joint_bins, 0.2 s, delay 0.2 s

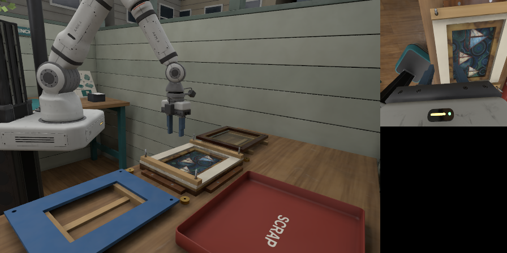R joints 9 27 121 -2 29 -53, 504 -77 109, 3 -2 -100, 71 -70 4, 48. Torso joints 521. Base. Camera 466 -892 351, 11 96 -26, 99 -10 5

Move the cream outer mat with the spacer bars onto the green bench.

128 128 128 128 128 128 111 128 128 128 128
